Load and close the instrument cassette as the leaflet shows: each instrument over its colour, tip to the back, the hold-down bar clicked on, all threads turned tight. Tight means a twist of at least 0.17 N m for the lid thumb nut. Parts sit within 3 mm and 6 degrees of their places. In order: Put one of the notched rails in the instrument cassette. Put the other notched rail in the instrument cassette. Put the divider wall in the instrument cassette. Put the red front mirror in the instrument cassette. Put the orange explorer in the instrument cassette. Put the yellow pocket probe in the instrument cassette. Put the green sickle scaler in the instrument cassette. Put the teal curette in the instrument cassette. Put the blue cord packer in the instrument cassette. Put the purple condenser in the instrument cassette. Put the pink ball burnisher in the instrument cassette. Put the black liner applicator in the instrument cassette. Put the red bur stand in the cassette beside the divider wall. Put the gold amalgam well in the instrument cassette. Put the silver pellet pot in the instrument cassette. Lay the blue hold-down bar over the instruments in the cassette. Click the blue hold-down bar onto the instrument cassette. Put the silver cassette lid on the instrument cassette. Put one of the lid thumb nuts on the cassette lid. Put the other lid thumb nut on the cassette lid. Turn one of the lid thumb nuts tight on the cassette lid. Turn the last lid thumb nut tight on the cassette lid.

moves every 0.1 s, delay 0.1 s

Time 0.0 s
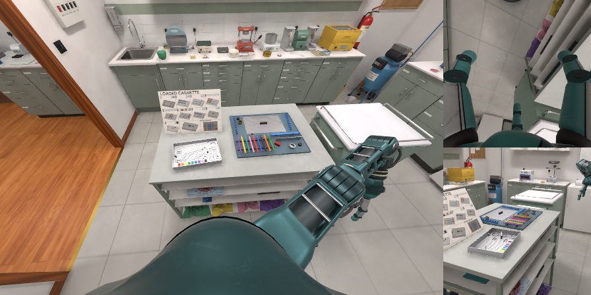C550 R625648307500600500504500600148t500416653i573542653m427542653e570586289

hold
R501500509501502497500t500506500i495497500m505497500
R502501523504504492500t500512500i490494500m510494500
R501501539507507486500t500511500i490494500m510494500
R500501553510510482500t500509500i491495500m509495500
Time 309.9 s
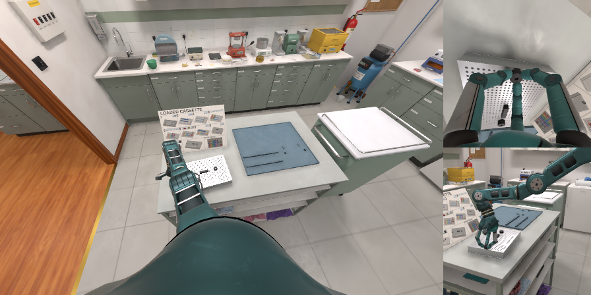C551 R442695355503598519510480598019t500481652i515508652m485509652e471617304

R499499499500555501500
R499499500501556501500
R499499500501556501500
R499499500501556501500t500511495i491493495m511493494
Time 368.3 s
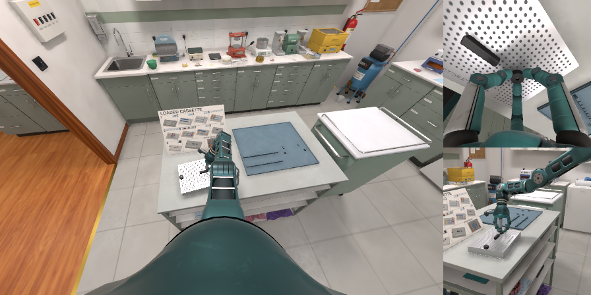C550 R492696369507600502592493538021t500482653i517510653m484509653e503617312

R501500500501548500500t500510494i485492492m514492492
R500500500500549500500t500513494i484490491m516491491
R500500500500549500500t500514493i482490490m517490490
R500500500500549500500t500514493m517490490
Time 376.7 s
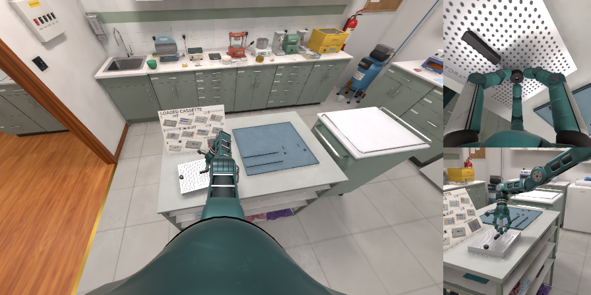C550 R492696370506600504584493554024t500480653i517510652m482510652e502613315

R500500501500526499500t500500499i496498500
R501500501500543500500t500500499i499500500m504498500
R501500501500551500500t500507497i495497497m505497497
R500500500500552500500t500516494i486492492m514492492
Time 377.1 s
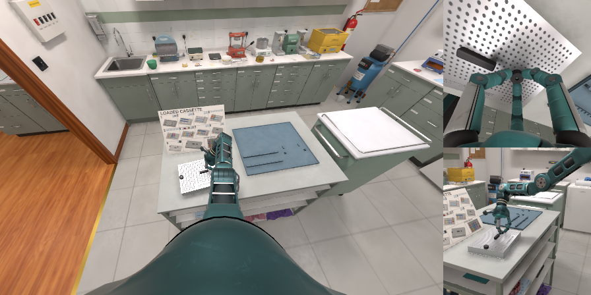C550 R492695370507600501598492520022t500480653i516509653m483510653e503621309

R500500501501552500500t500523489i477486485m521487486
R501500501501552500500t500523488i476486484m523487485
R501500500501552500500
R501500500500550500500i476486484
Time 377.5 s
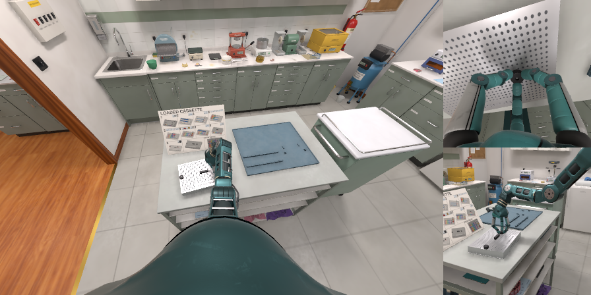C550 R492696370506600495583493445018t500483653i515509652m485508651e502632297

R501500500500541500500t500521489m521487486
R501500500500530500500
R501499500500520499500
R500500500500514499500
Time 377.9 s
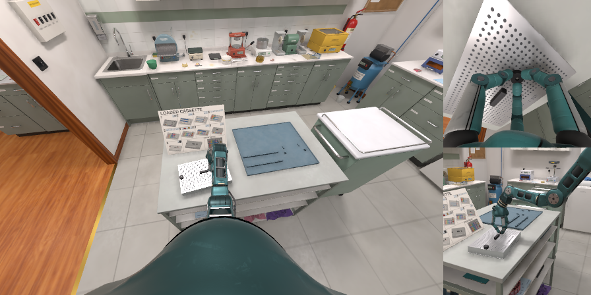C550 R492696370501600493536493407018t500483653i515508652m485509651e499636291

Ri478486485m523486485
R499499499500503500500
hold
hold
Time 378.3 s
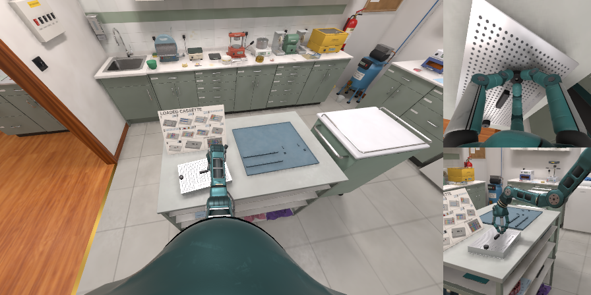C550 R492696370501600493524493403017t500483652i514508652m484509652e498636291

Rt500516492i483489489m518489489
Rt500505498i494496497m507496497
Rt500499500i501500500m499500500
Rt500499500
Rt500498500i501501500m499501500
Rt500498499i501501499m498501499
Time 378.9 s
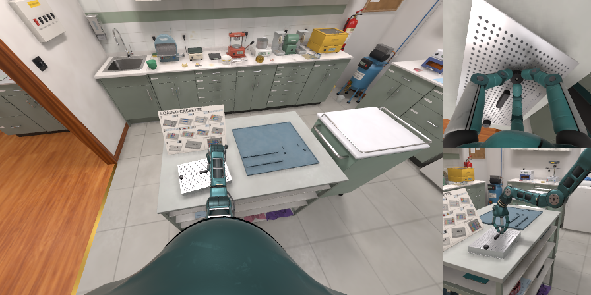C550 R492695370501600493524493403021t500481653i516509652m483510652e498636291

Rt500495500i504502500m496502500
Rt500496500i504502500
Ri504502500m498501501
Ri502501500
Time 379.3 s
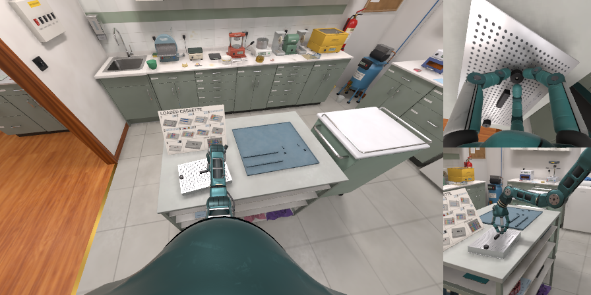C550 R492695370501600493523493403030t500477653i519511652m480512652e498636291

hold
hold
R500500500500488500500
R500500500500475500500
R500499500500462500500
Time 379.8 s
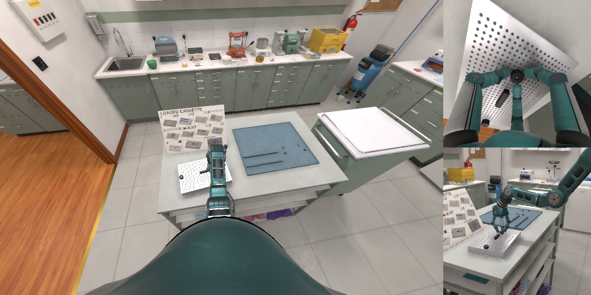C550 R492695370502600493535493407031t500476653i521512652m479512653e499636292

R500500500500453500500
R500500500500451500500
R501500500500455501500
R500499501500473501500
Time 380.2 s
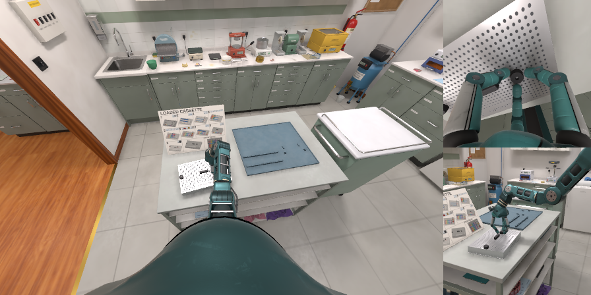C550 R492695369506600495581492442031t500476653i521512652m479512653e501633296

R500499501500491501500
R500500500
R500500500500500500500
hold
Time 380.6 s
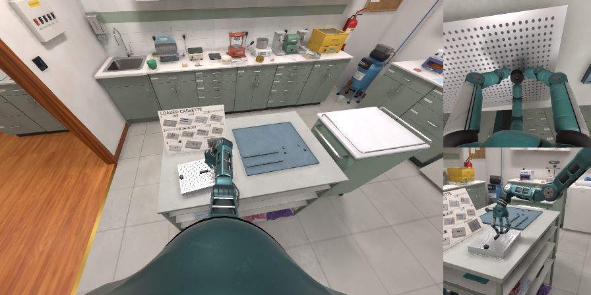C550 R492695370506600497593493464031t500476653i521512652m479512653e502630299

Rt500503500i498499501m503498500
R501500500500501500500t500506500i496498501m505497500
R501500500500503499500i496498500
R500501499500505499500t500506500i495497500m505497500
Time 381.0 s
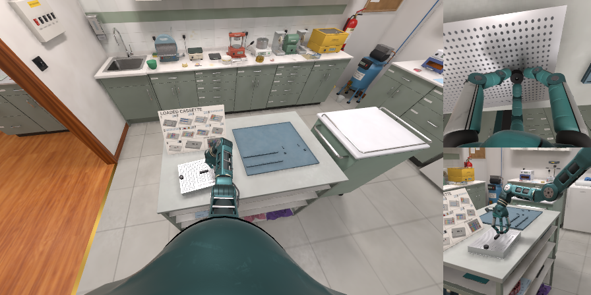C550 R492695370507600497592493462024t500480653i518510653m483510653e502630299

R500501499500508500500t500502499i498499499m502499499
R501500500500521500500t500509495i489494494m511494494
R501500500500533500500t500516492i480489488m519489488
R501500500500539500500t500519490i478487486m522487486
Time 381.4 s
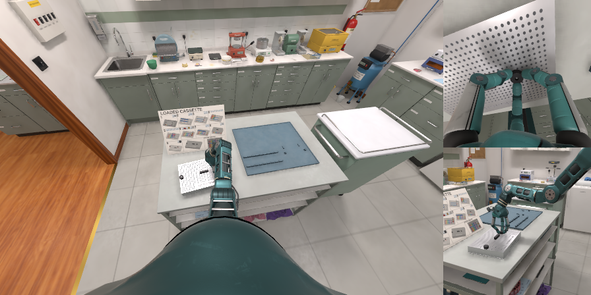C550 R492696370506600495581493442019t500482652i516509652m485509652e502632297

R500500500500539500500t500520489i477487485m524486484
R500500501501534500500m523487485
R500500501501528500500i479488486m522487485
R500500501500521499500
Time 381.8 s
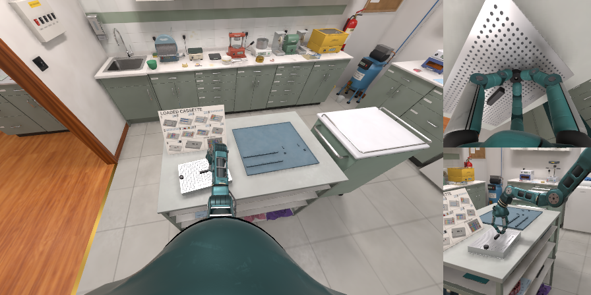C550 R492696370502600493541493409017t500481652i514508651m486508651e500635292

R500500502500515499500
R501500502500509500500
hold
Ri477486485m521487486
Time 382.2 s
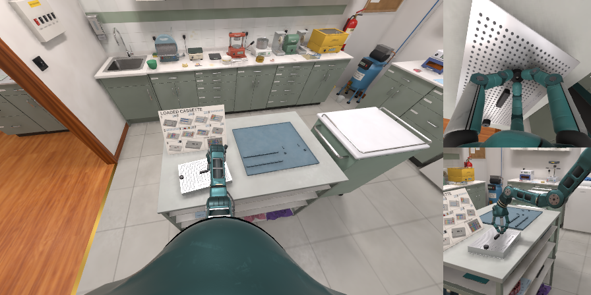C550 R492695370501600493524493403017t500483652i515509651m486508651e499636291

hold
Rt500515493i482489490m516490491
Rt500505498i494496497m506496497
Rt500499500i501500500m499500500
Rt500499500
Rt500498500i501501500m499500500
Rt500498500i502501500m499500500
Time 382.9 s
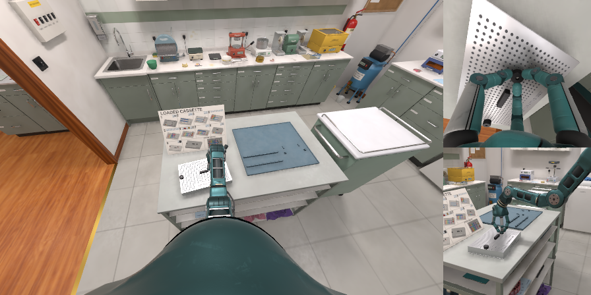C550 R492695370501600493523493403021t500481652i516509652m484509652e499636291

R500501499t500497499i503502500m499501499
Ri502501500
Rt500499500
hold
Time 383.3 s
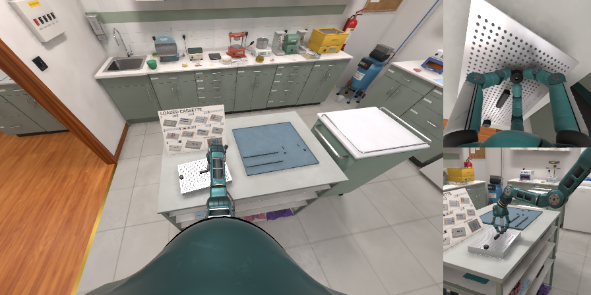C550 R492695370501600493523493403026t500478652i519511652m482510651e498636291

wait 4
Rt500499500i501501500m498501501
hold
Rm498501501
Rt500499500i501501501
Rm499501501
hold
R500496499t500494500i505503500m494503500
R500489499t500488500i510506500m490506500
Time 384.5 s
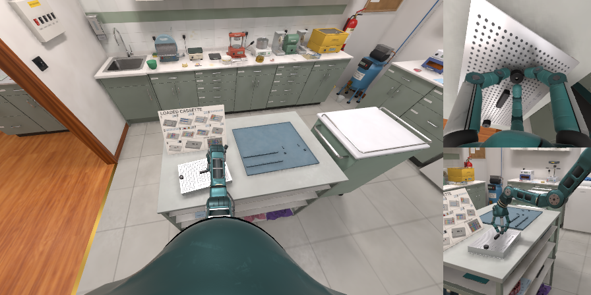C550 R492695370501600493523493403030t500477652i521512653m480512652e498636291

R500483495500499500500t500484500i514508500m486508500
R501479488500497500500t500482500i516509500m484509500
R502474476500494500500t500482500i516509500m483510500
R502466464499491500500t500482500i517510500m483510500
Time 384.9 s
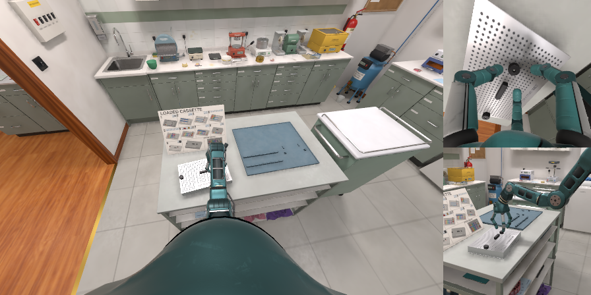C551 R492689367501600493525493404061t500460652i533519653m467519653e499638288

R502465460499490500500t500482500i517510500m483510500
R503471466499491500500t500482500i517510500m484509500
R502482478499494500500t500482500i516509500m484509500
R501493491t500483500i516509499m484509499
